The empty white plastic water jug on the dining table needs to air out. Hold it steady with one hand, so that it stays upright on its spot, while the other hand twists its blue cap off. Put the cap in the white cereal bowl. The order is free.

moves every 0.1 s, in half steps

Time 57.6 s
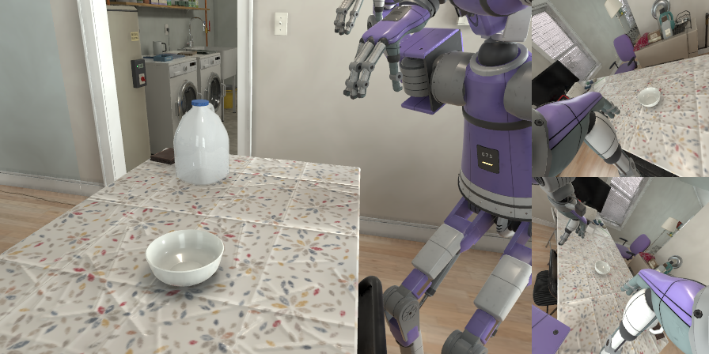C522 R561504505500600500415500447096t515488623i521606624m504606625r487607622e594503575 L550526423500600500585500553096t515512623i521394624m504394625r487393622e604492369

hold
R493504506t500506501i500494501m500494500r500494500
R483512514t500511501i500489501m500488500r500488500
R464522529t500507502i500495501m500496500r500494500
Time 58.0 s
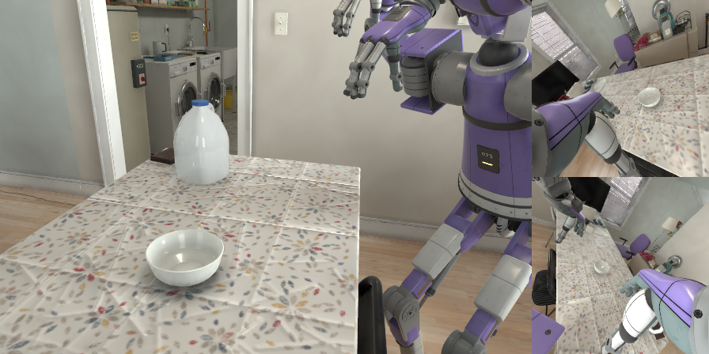C522 R559506507500600500415500447087t515496624i521597626m504598625r488598622e592505575 L550526423500600500585500553096t515512623i521394624m504394625r487393622e604492369

R442534542t500518502i500491501m500494500r500494500e457560510
R421540549500506500500t500503500i500498500e469562509
R409540552500514500500t500508501i500495501e491544506
R401540549502520502500t501517500i500489501m500493500
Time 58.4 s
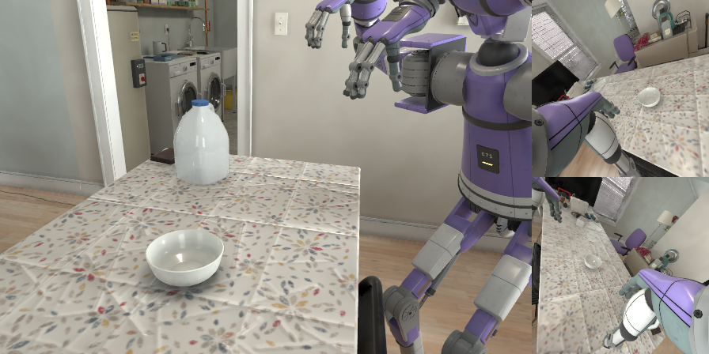C522 R541514518501600499412500453075t515504626i521593626m504595625r488595622e586517577 L550526423500600500585500553096t515512623i521394624m504394625r487393622e604492369

R398536546502520502500t500498500i500501500m500499500
R393534543502520502500t500506500i500496500m500497500
R390532540500520502500t499486498i500507498m500503500
R389530534500520502500t500491498m500502500
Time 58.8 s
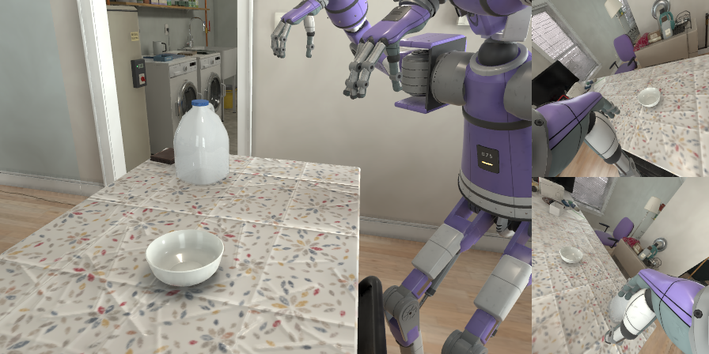C522 R519521526501600499406501465071t515506626i521591626m504593625r488595622e584518577 L550526423500600500585500553096t515512623i521394624m504394625r487393622e604491369

R386528532500520502500i500505499
R383528529502522502500
R385528526502522502500
R383528525500522502500
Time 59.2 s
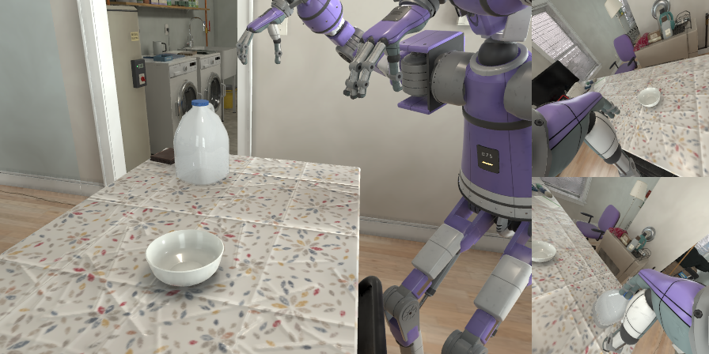C522 R495527532501600500402501480080t515500624i521594625m504594625r488595622e572518573 L550526423500600500585500553096t515512623i521394624m504394625r487393622e604491369

R382528523500522502500
R384528521501524504500
R385532516500524502500
R387536516500526502500
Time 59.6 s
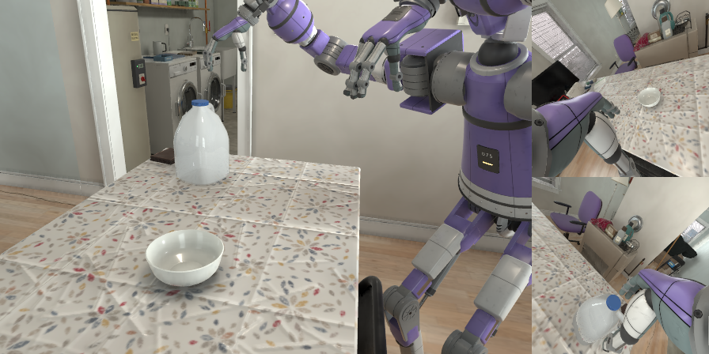C522 R470533536501600499400501496080t515500624i521594625m504594625r488595622e553525564 L550526423500600500585500553096t515512623i521394624m504394625r487393622e604491369

R392540512502530502500e423532433
R408542511502530502500
R430544508503530503500
R456542504503526503500
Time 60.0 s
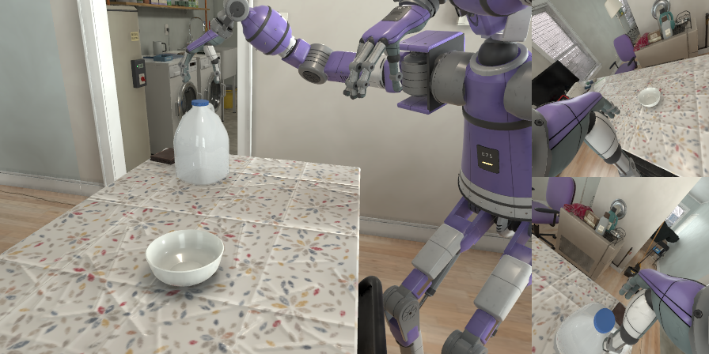C522 R453542538501600500402501518080t515500624i521594625m504594625r488595622e540530551 L550526423500600500585500553096t515512623i521394624m504394625r487393622e604491369

R476534503500518502500
R490522502500512502500
hold
hold
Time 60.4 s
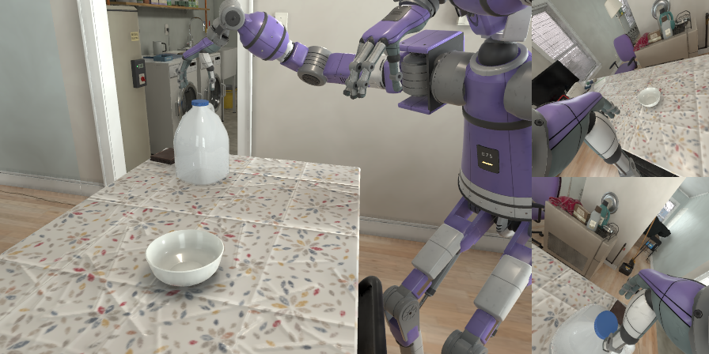C522 R451546538500600500403499525080t515500624i521594625m504594625r488595622e539532550 L550526423500600500585500553096t515512623i521394624m504394625r487393622e604491369

hold
R500502500t500501500i500499500
R500510500t500505500i500495500m500495500r500495500
R502520500500500498500
R502534502t500505500i500495500m500495500r500495500
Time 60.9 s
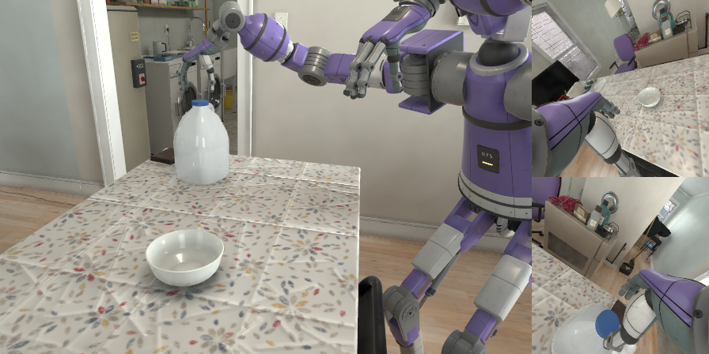C522 R451548538500600500403500525073t515503624i521591625m504591625r488591622e540532550 L550526423500600500585500553096t515512623i521394624m504394625r487393622e604491369

R502544502t500505500i500495500m500495500r500495500
R502544500t500505500i500495500m500495500r500495500
R500536500t500505500i500495500m500495500r500495500
R500524500t500505500i500495500m500495500r500495500
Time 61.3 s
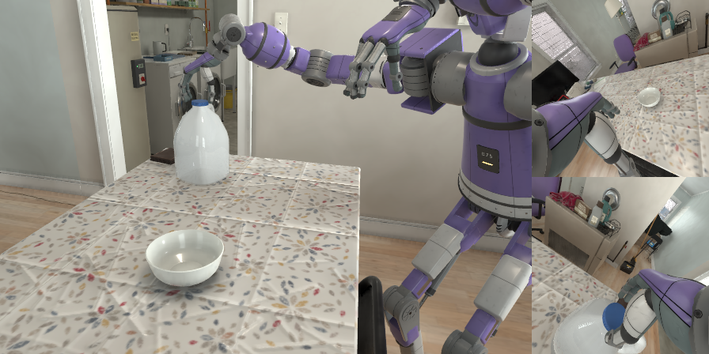C522 R451557538500600500403500525062t515508624i521585625m504585625r488586622e542534553 L550526423500600500585500553096t515512623i521394624m504394625r487393622e604491369

R500514500t500505500i500495500m500495500r500495500
R500506500t500505500i500495500m500495500r500495500
Rt500504500i500495500m500495500r500495500
Rt500504500i500495500m500495500r500495500
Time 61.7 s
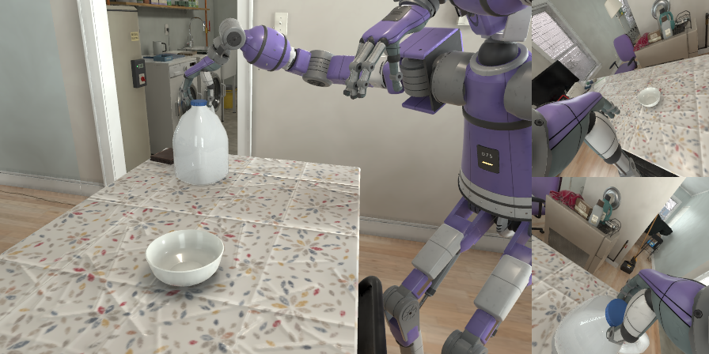C522 R451559538500600500403500525050t515513624i521579625m504579625r488580622e543534554 L550526423500600500585500553096t515512623i521394624m504394625r487393622e604491369

Rt500504500i500495500m500495500r500495500
Rt500504500i500495500m500495500r500495500
Rt500499500i501500500m500495500r500495500
Ri500501500m500495500r500495500
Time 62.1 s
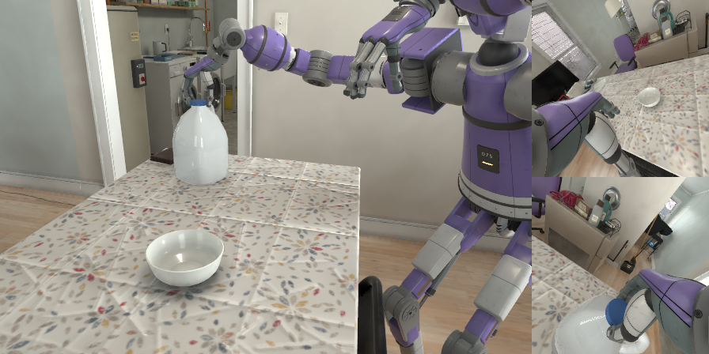C522 R451559538500600500403500525045t515514625i521575626m504574626r488574622e543534554 L550526423500600500585500553096t515512623i521394624m504394625r487393622e604491369

Rt500508499i500496499m500499499r500496500
Rt501524496i499488498m500496498r500497500
Rt502536491i499481496m500492497
Rt503536490i499480495m500489497
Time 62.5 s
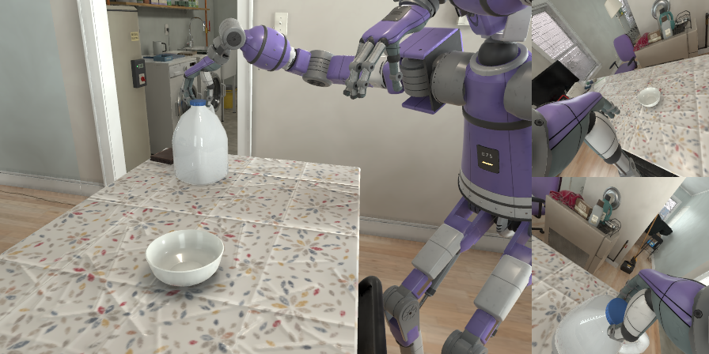C522 R451559538500600500403500525042t515518624i521575625m504574625r488569622e543534554 L550526423500600500585500553096t515512623i521394624m504394625r487393622e604491369

Rt503535489i499477494m500487496r500498500
hold
hold
R500496500 L497506505503500503500t500498501i500502501m500503500r500503500
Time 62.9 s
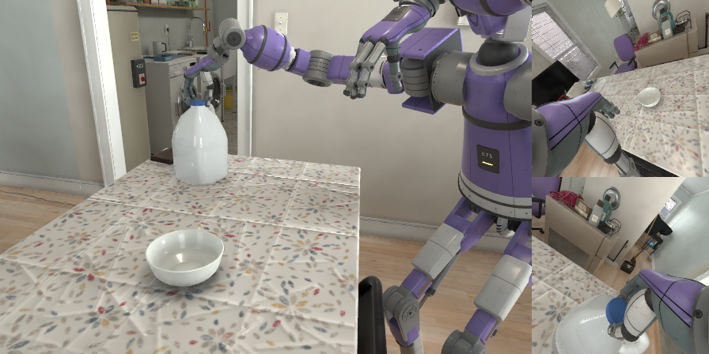C522 R451559538500600500403500525041t515518624i521576625m503574625r488568622e543534554 L550526423500600500585500553096t515512623i521394624m504394625r487393622e604491369

R500492498 L492514510508500506500t500492501i500508501m500508500r500508500
R503492495498506500500 L486526518515498511500t500489501i500511501m500512500r500512500
R506494490500516500500 L478536528522498515500t500488500i500513500m500512500r500512500
R511496483500528500500 L472548537529496520500t500488500i500511500m500512500r500512500
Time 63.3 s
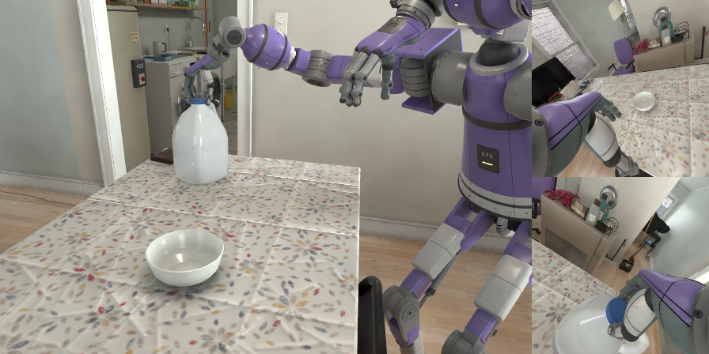C522 R452557538500600499404500528041t515518624i521576625m503574625r488567622e542534553 L547530426494600508585501553085t515503624i521404626m504403625r488403622e602496367

R514498472500540500500 L467558543532496523500t500487500i500512500m500512500r500512500
R519500467500552500500 L465562545535496527500t500486500i500512500m500512500r500512500
R524500462502562498500 L464562547537496526500t500498500i500502500m500504500r500506500
R527500457502570498500 L462562550537496526500t500490500i500504500m500502500r500505500
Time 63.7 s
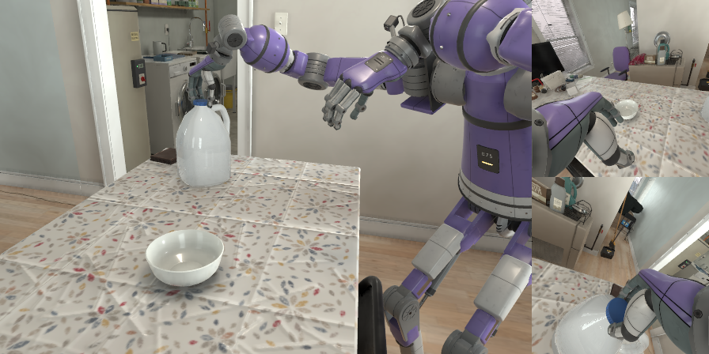C522 R456557531500600499422501562041t515519624i520576625m503574625r488567622e538536548 L538544438474591534582502557054t515487624i521419625m504418625r488418622e598510365

R527498457500568500500e466496450 L464560547535496527500t499500500m500502500r500502500e480574501
R523500464500556500500e475484461 L470550540528498522500t500496500i500505500m500505500r500504500e482564502
R518498473502542500500e482472473 L478536530521498518500t500501500i500501500m500502500e487554507
R515500476502534498500e487456480 L482530527518498514500t501486498i500507499m500503499e488548509
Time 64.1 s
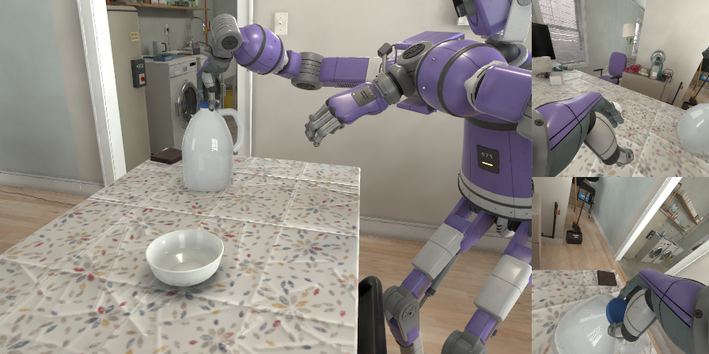C522 R461557523500600500454500589041t515519624i520576625m503574625r488567622e532534540 L531554447460577551581503559049t515485624i521422626m504421625r488422622e594523366

R514500478500532498500e493442485 L481530525517498512500t500499500i500502500m500502500e490546509
R515500478500536498500e492434481 L477532526520498514500t500494500i500505500m500503500e491554512
R517500478500540500500t502534489e492432473 L476534528520498516500t500505501i500498501m500501501e492562512
R517498476500544500500e492436465 L474536531522498515500i500498500e492568520
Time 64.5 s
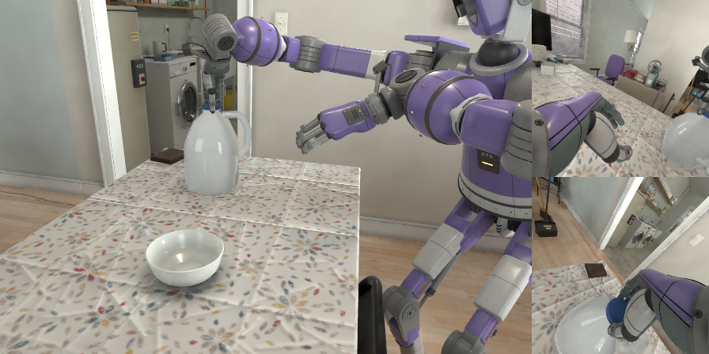C522 R464557518500600500478500598041t515519624i520576625m503574625r488567622e531520536 L526560453452564560580503560040t515479624i521426626m504424625r488422622e592535368

R520500473500550498500e489440453 L471542535525496519500t500504500e493576524
R525500466500558498500e488438439 L463550545530496524500e500608537
R530498460502566500500e490442428 L457556555535496527500e515650556
R530498460502568500500e491454426 L456554557537496526500e533668574
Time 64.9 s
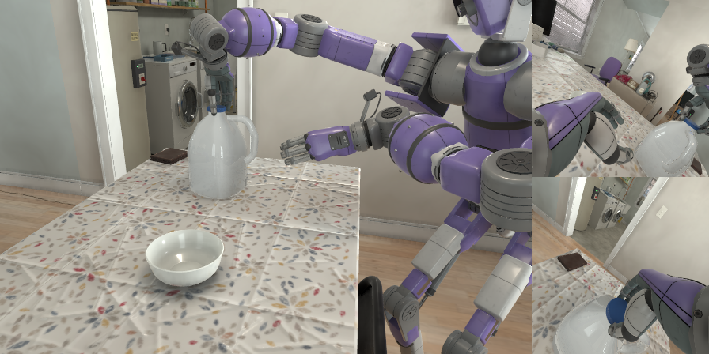C522 R469557511500600499520501598041t515519624i520575625m503574625r488567622e528508523 L518569463442542570578502563045t515483624i521423625m504423626r488423622e592557376

R527498465500560500500e493468434 L457548553534496525500e544650586
R522498470500550500500e495478444 L458542549530494524500e538612586
R517500478500538498500e496488458 L462534541525496521500
R511504483500524498500e498496472 L471524533520496516500
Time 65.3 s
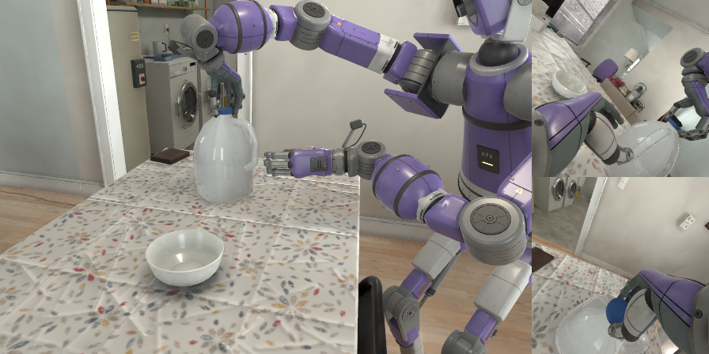C522 R473557505500600500553500585041t515519624i520575625m503574625r488567622e527503512 L510576473436518575576501565046t515483624i521423625m504423626r488423622e599581393

R506508490500512498500 L477516526515498511500
R503508497 L486510518510498508500
R502506500 L492506508507498505500
L497500503
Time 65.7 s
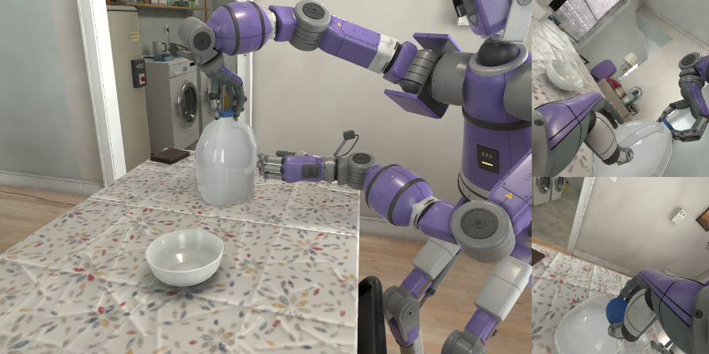C522 R474558503500600500560500580041t515519624i520575625m503574625r488567622e527503510 L506579478434505575575500566046t515483624i521423625m504423626r488423622e601586401

R500500500500500500500 L498500500
R500500500
hold
hold
